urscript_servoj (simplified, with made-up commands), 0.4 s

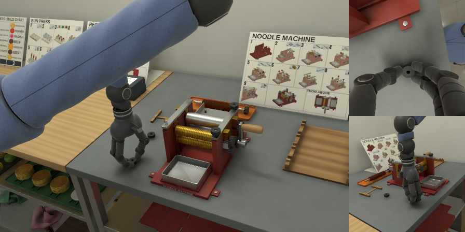R joints -18 114 -3 135 -58 1 13, 454 -515 24, 0 0 -100, -57 82 0, 17, tips 0 -20 176, 15 19 177, -15 20 178. Torso joints 661. Base. Camera -506 -666 760, 85 -1 -52, -7 -99 -11
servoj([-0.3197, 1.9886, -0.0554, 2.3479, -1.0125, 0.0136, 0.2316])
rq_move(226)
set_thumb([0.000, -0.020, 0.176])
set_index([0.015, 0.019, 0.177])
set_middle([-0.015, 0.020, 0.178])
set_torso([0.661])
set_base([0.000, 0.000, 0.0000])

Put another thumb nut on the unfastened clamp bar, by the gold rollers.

servoj([-0.2714, 2.0035, -0.0698, 2.3550, -1.0234, 0.0487, 0.1507])
rq_move(252)
set_thumb([0.000, -0.010, 0.172])
set_index([0.015, 0.013, 0.175])
set_middle([-0.015, 0.010, 0.175])
set_base([0.000, 0.000, -0.0002])
